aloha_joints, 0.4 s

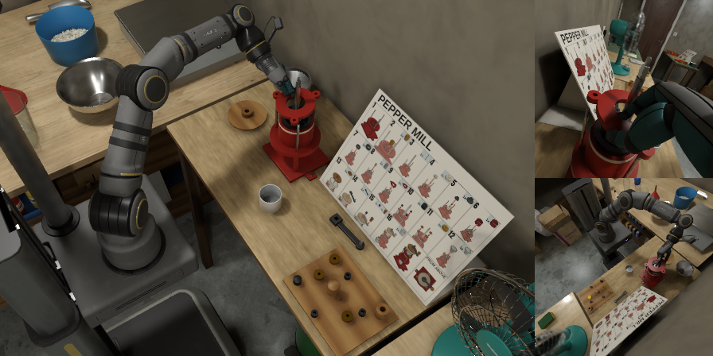R joints -47 45 -33 62 -31 89 139, 563 90 214, 42 -29 -86, -29 -94 17, 7, tips 14 26 104, 13 53 105, 5 38 53. Torso joints 572. Base. Camera -2 -683 1183, 31 49 -81, 84 -54 0
[-0.823, 0.779, -0.575, 1.082, -0.536, 1.552, 2.421, 0.09, 0.014, 0.026, 0.104, 0.013, 0.053, 0.105, 0.005, 0.038, 0.053, 0.572, 0.000, 0.000, 0.000]

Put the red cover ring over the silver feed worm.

[-0.799, 0.724, -0.538, 1.128, -0.556, 1.493, 2.211, 0.00, 0.013, 0.051, 0.093, 0.018, 0.026, 0.092, 0.005, 0.038, 0.053, 0.572, 0.000, 0.000, 0.000]
